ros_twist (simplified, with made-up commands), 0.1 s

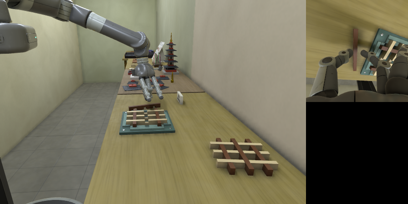R 627 170 64, 8 -16 -98, -6 -99 16, 21, tips 0 -23 176, 30 122 159, 0 21 178, -30 123 159. Camera 275 -768 378, 36 88 -32, 93 -38 0

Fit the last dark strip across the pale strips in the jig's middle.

twist: {linear: {x: -0.002, y: -0.003, z: -0.030}, angular: {x: 0.04, y: -0.02, z: 0.00}}
gripper: {position: 0.022}
thumb: {thumb_x: 0.000, thumb_y: 0.000, thumb_z: 0.000}
index: {index_x: 0.000, index_y: 0.000, index_z: 0.000}
middle: {middle_x: 0.000, middle_y: 0.000, middle_z: 0.000}
ring: {ring_x: 0.000, ring_y: 0.000, ring_z: 0.000}
